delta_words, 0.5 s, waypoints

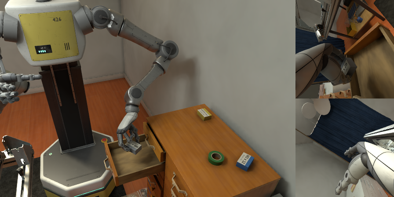R -385 351 630, 97 -16 -16, -17 -9 -98, 104, tips 9 -10 133, 25 112 135, 7 113 135, -11 113 131. L -71 746 752, 38 84 -39, 71 0 70, 40, tips 14 -22 134, 26 -79 136, 7 -77 135, -11 -45 63. Camera 862, 0 55 84, 100 0 0

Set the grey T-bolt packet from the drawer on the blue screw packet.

R right 0 L right 43 up 101 near 14 ccw 16 close 15t501485497i499507499m500507498r500498498
